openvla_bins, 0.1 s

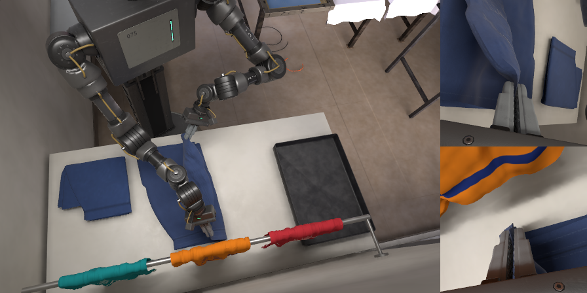R -42 341 1133, 33 81 48, -94 28 19, 4. L -135 -42 1201, -43 79 43, -79 -10 -61, 3. Base. Camera 2089, 7 -40 -91

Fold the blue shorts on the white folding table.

131 126 129 128 127 127 4 130 127 128 128 127 126 6 128 128 127
